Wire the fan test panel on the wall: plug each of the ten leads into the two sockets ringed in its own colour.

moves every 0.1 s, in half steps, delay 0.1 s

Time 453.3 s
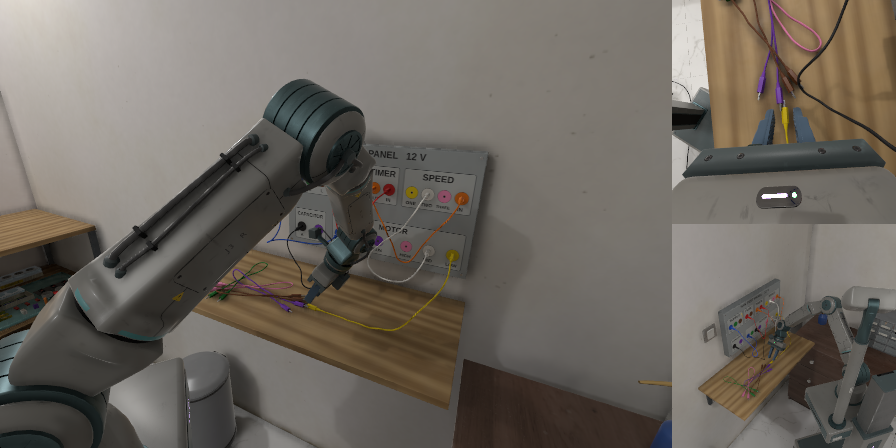C520 R488613424456586525549500587026e494506345

R503508499
R503518499
R503526499502500501500
R503530499
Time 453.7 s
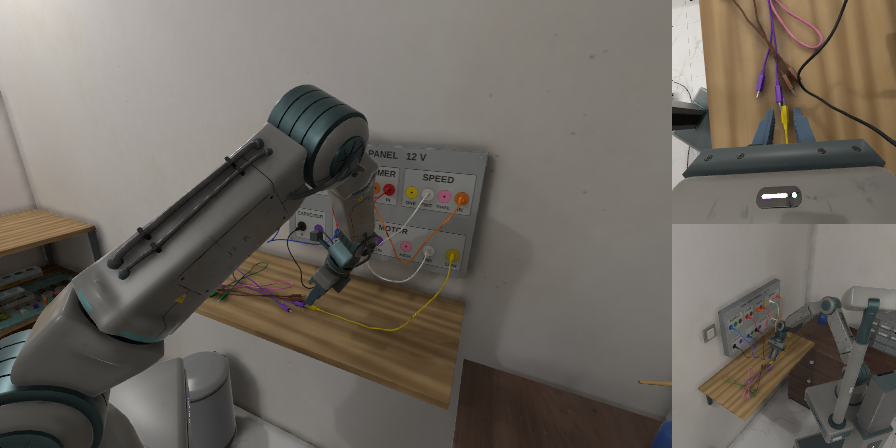C520 R488616424455586525549500587026e495508345

R503530499
R500520500
R500512500
R500504500
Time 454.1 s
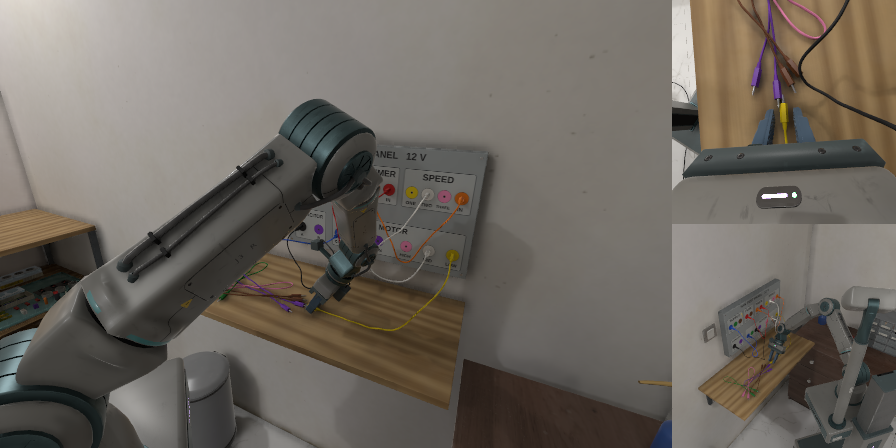C520 R488621424455586525549500587026e498511346

hold
R500502500500502500474
hold
hold
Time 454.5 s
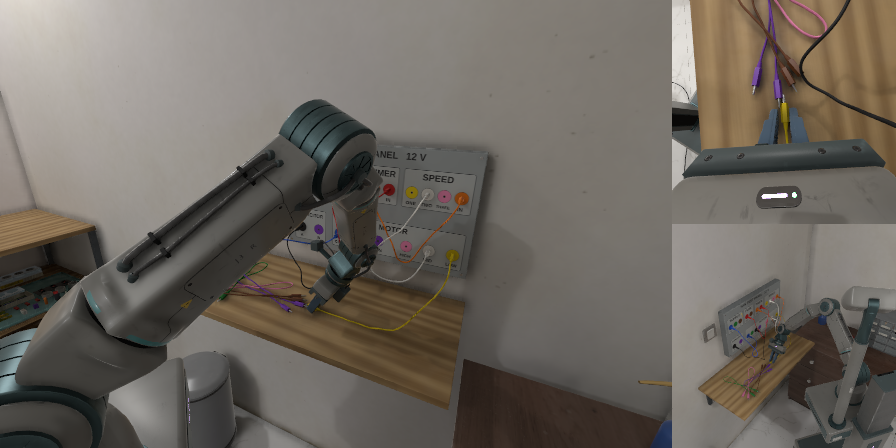C520 R488621423455586526549500587011e498512346

hold
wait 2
R500492500
R497480497
R489466479
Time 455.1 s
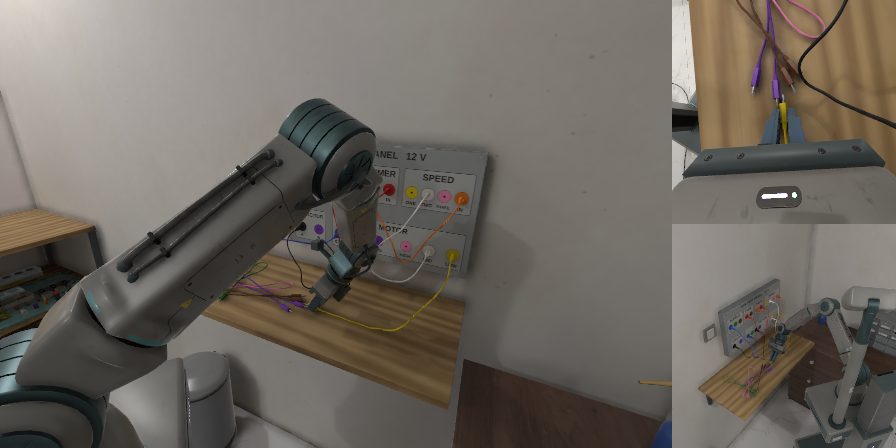C520 R488620424455586526550500587010e498511346

R482458459
R483456444496508499500
R493454441494518498500
R516440453491536495500
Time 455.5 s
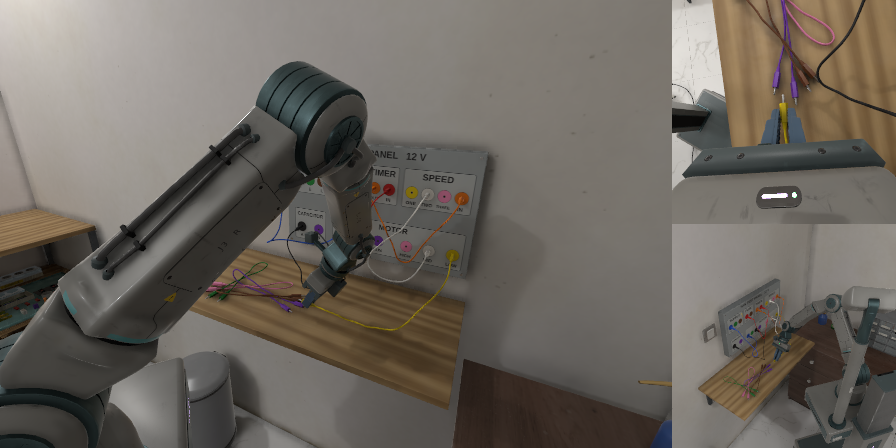C520 R485612415457586526553501585010e494503339

R542422463488552493500
R562406468488562493500
R568398469490568492500
R573392466494570493500
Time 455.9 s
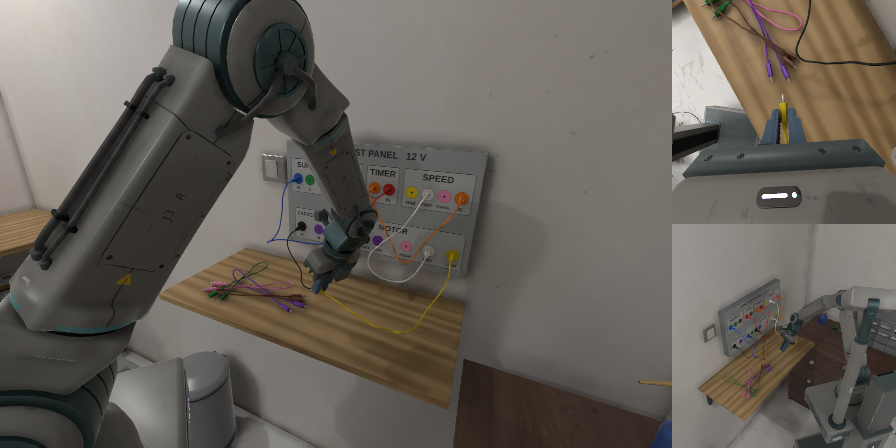C520 R494595407473590533581502559010e480488329

R574390464498568495500
R574392464501568496500
R574392464505570498500
R574392464510570497500
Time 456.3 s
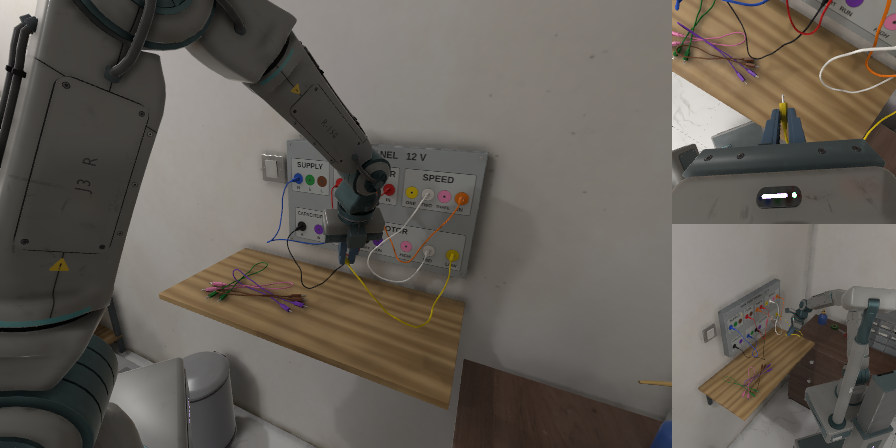C520 R510573400496591541599499512010e462477321

R574396471511568498500
R575412501511560500500
R574434537511548500500
R569464576508530501500
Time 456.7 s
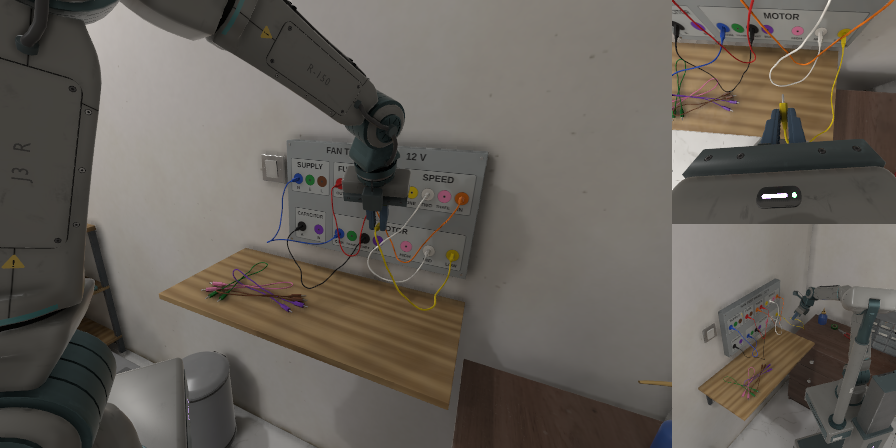C520 R525552397517588545594499467010e452473316

R561484601506514500500
R555498614
R552502615
R544502601
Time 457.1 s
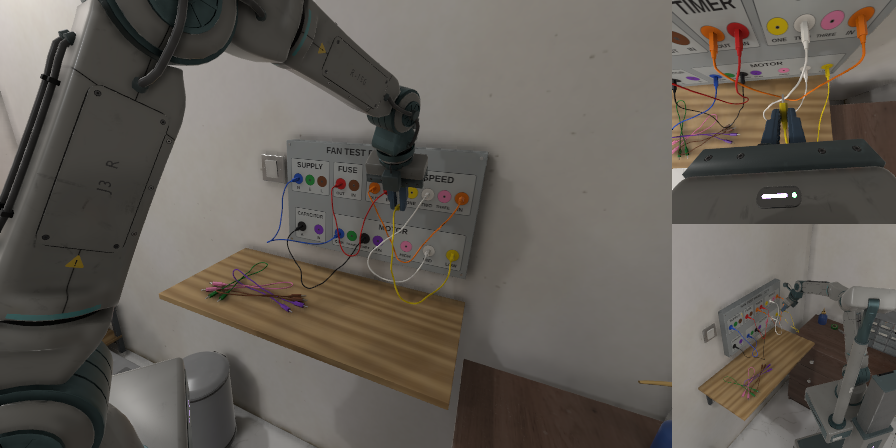C520 R538549417521586546590501457010e464479326

R536502583
R522500549
R509500521
R503498503
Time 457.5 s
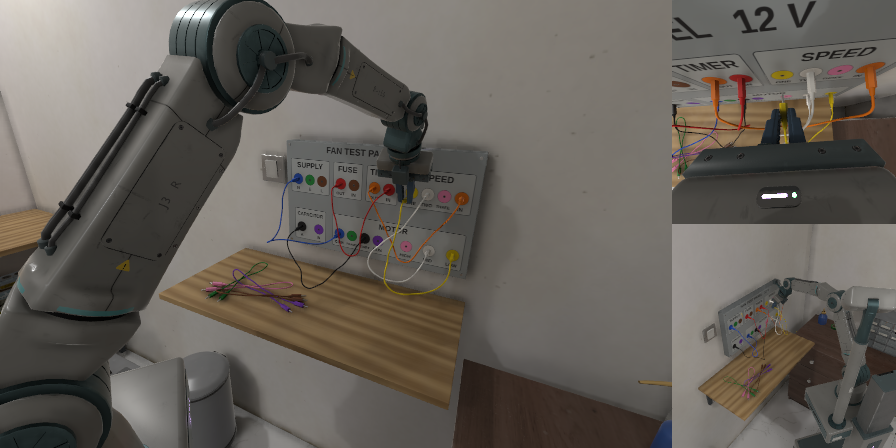C520 R544549432521586546591501458010e475488339

hold
hold
hold
hold
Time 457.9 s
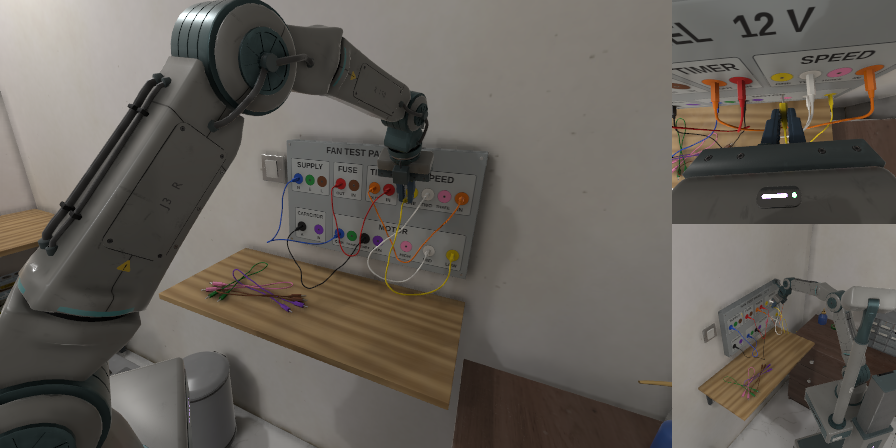C520 R545549432521586546591501458010e475488339

hold
R501498503500502500500
R502494505
R505492510498502499500
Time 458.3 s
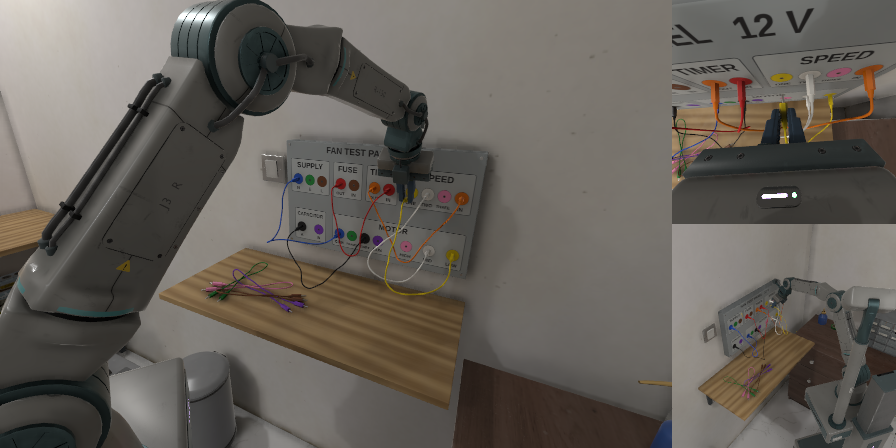C520 R545549432522586546590501457010e475488339

R508492514
R508496518
R510498519
R510500519
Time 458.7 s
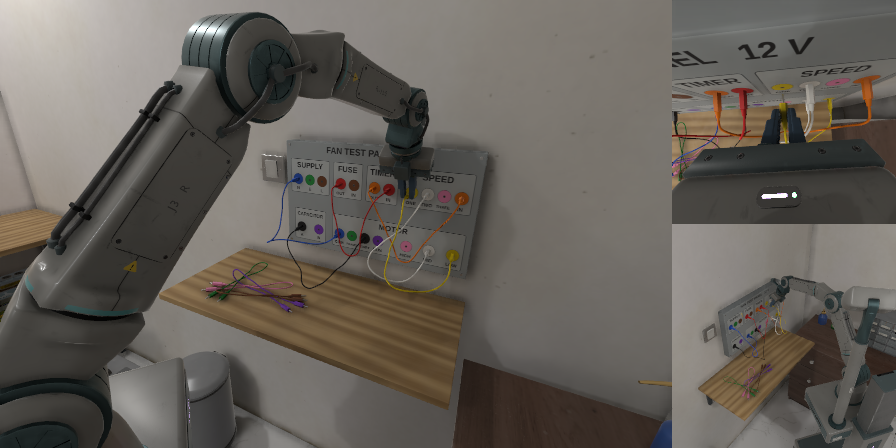C520 R546548435522586545590500456010e476490342

R508500518
R508500518
R510502523
R512502524
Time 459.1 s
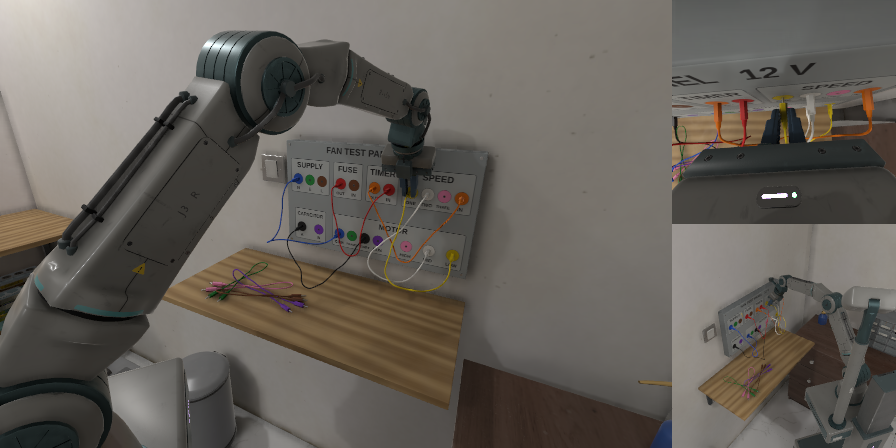C520 R548547439522587545590500456010e478493345

R512502524
R512502524
R511502521
hold
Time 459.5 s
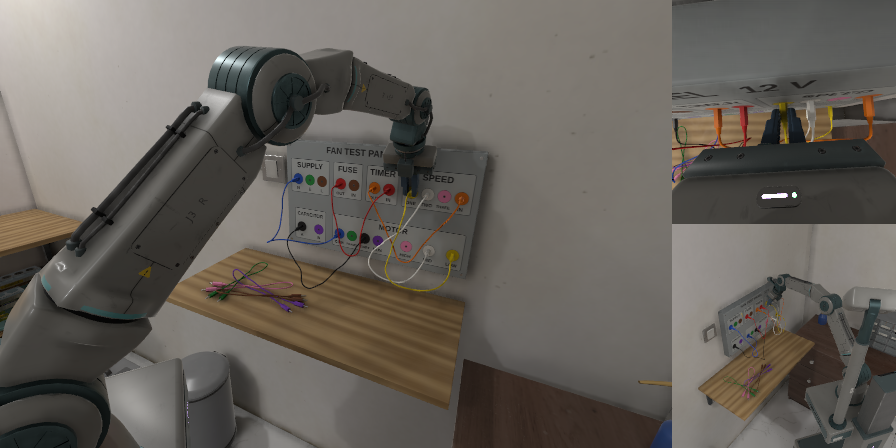C520 R549547440521588544590500456010e480497348

hold
R508502514
R504502506
R500502500
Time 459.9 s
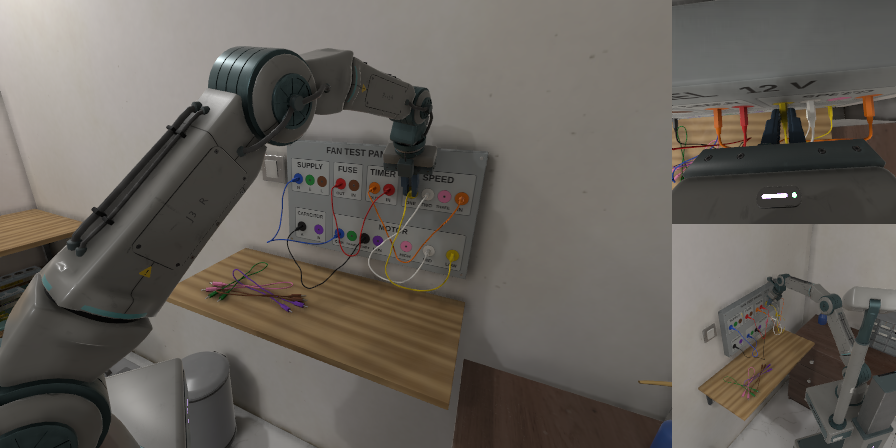C520 R549547440521587544590500456010e480497348

R499502497
hold
hold
R499500497
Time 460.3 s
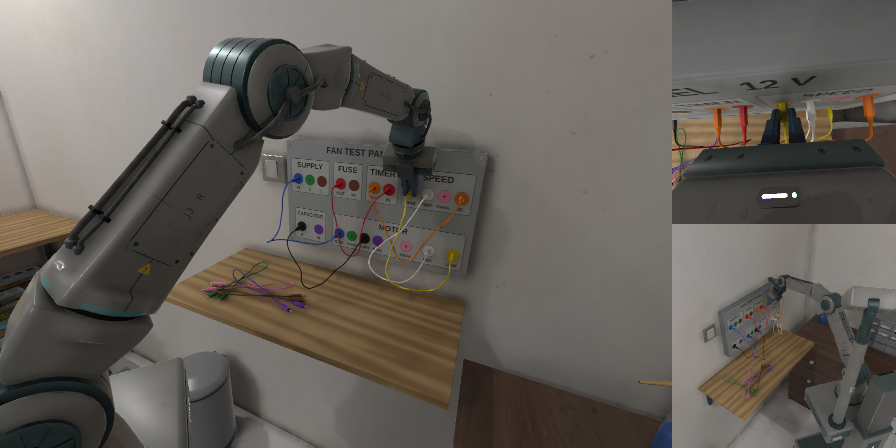C520 R549548440522586545590500456010e479494346

R499500497499500502516
hold
hold
R501500498
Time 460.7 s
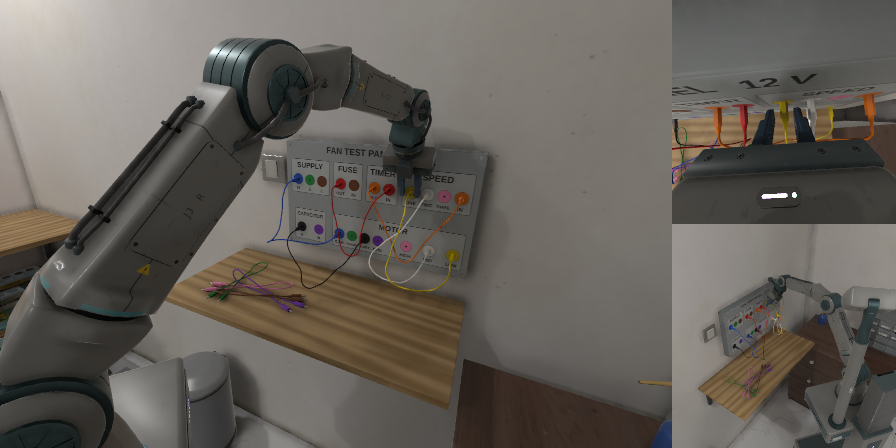C520 R549548440522587545590500456026e479495346

hold
R497494490
R490488477
R475480447
R461478418
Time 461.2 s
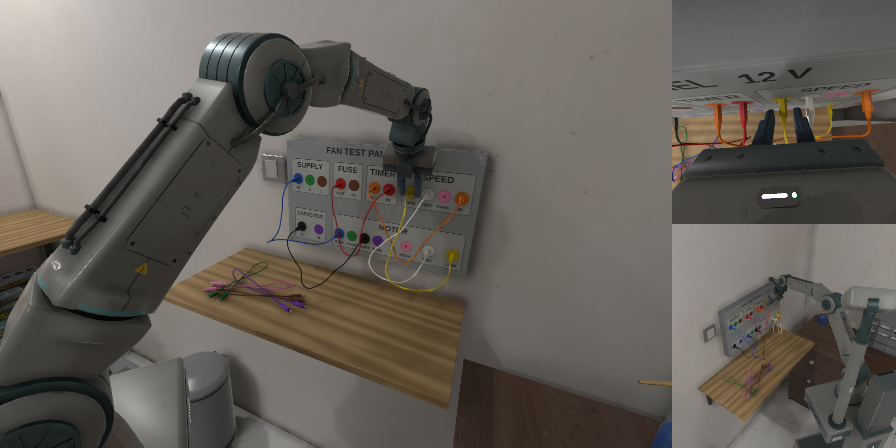C520 R548547437522587545590500456026e478493344

R448480396
R444488386500500500500
R442498383500502500500
R438506388499504502500
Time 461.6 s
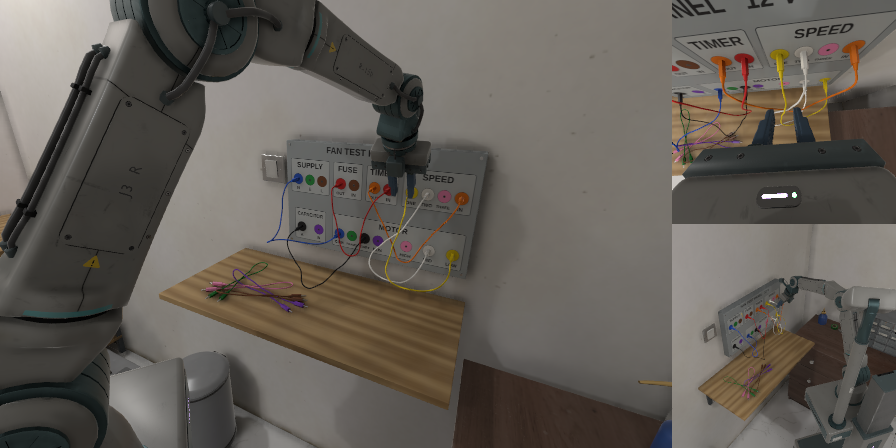C520 R538543418522586545590500456026e465480328

R431522407497512503500
R425542434494522504500
R418566473494532504500
R417582504494536504500
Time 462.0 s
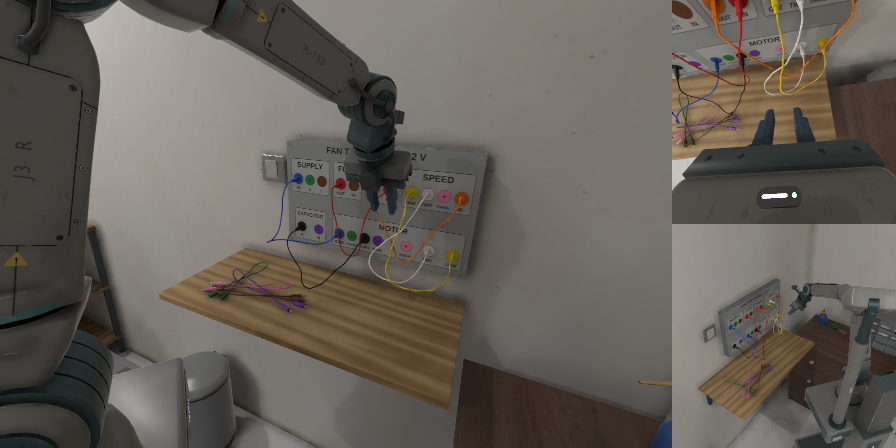C520 R524548399525587542586501448026e448473316

R415590520494538504500
R414590527497538503500
R414590527497540501500
R415588525497540501500
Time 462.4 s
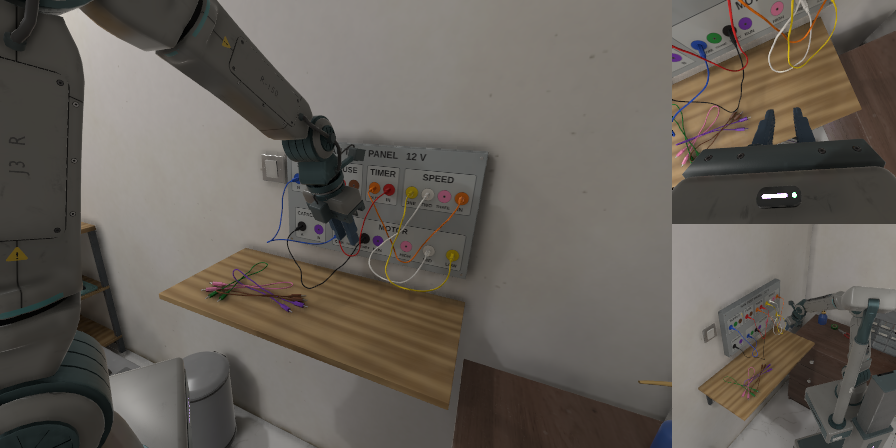C520 R507565401533589532569500428026e444472318

R414590527497540501500
R414592527500540500500
R411596525501542498500
R409596525501542496500
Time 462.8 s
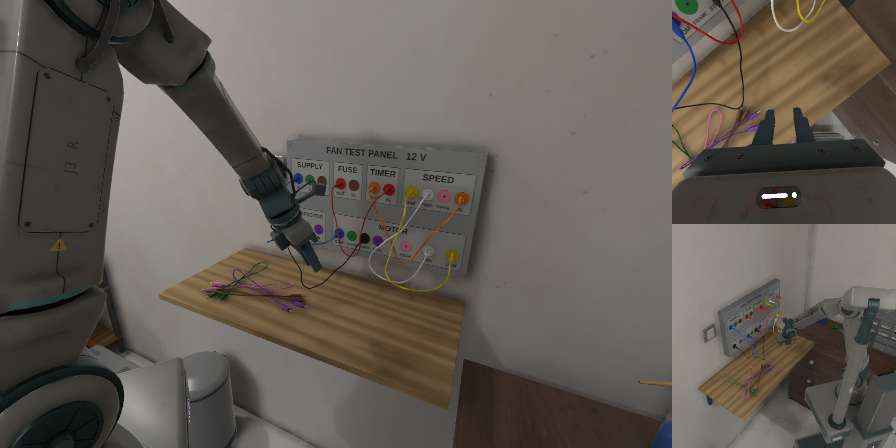C520 R489584407541589520547499411026e445475331

R415592536502542494500
R430586552502542494500
R457574571502536494500
R489558588504526495500
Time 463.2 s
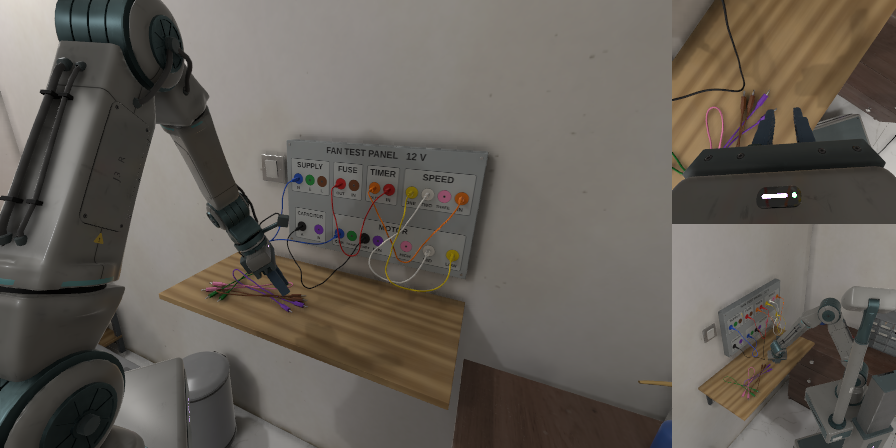C520 R472603415549587508519499402026e441485354

R514540591503516497500
R528526584
R526514560
R514506529
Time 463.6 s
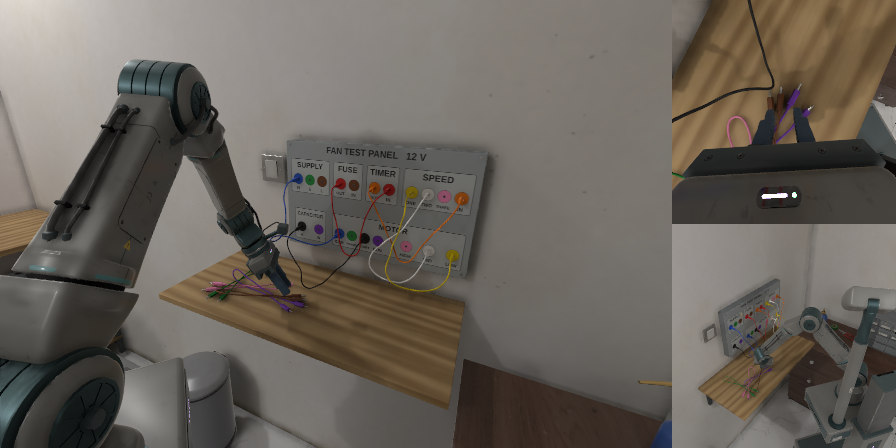C520 R473613433552586502505499400026e441499371

R503500508
hold
hold
hold
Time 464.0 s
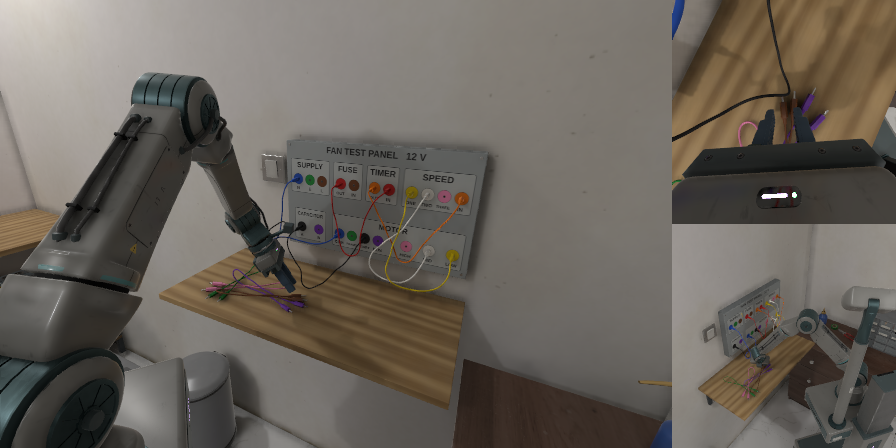C520 R475613437552586503506500400026e443501374

R516498502500500500494
R532500506
R546504509501500503500
R548510510
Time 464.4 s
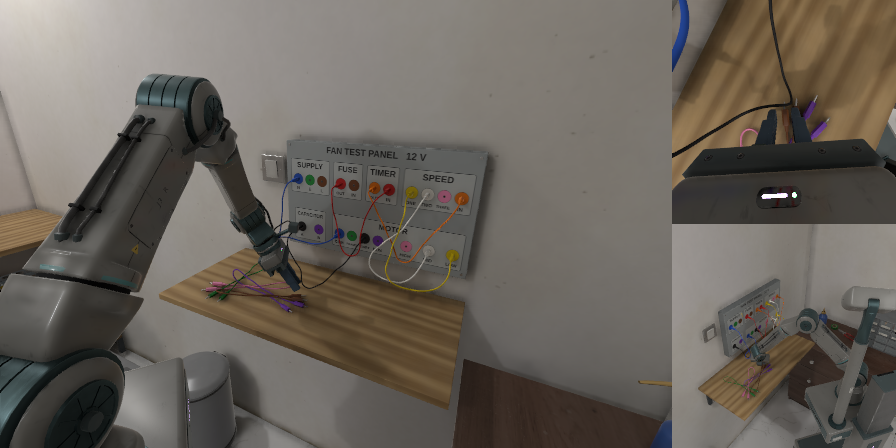C520 R479613438551586503506500400020e444501374

R532518506
R512526502
R500526500
R500522500
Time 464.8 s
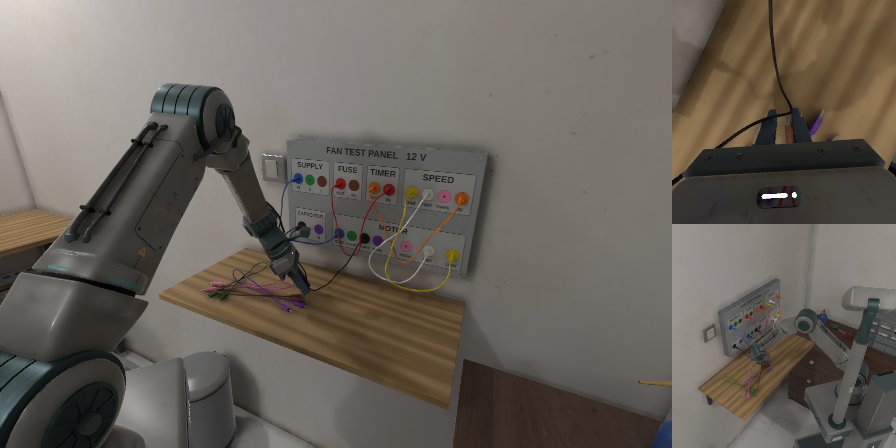C520 R484617439551586503506500400020e448504375

R503514499
R500506500500498500518
R493502495
R487500490500500500519
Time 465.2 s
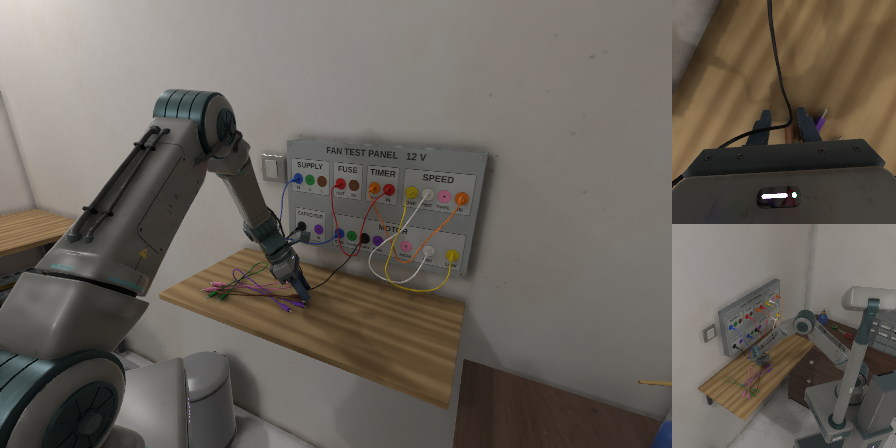C520 R484620439551586503507500400038e447506377

R481498488
R481498488
R484498492
R491496496
